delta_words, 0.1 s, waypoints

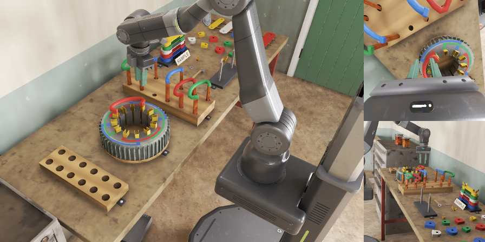R -117 708 993, -1 100 1, 59 1 -81, 27. Base. Camera 891, 3 67 74, 100 -5 0

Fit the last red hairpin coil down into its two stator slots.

R right 99 away 60 ccw 15 tipright 1 B501499501
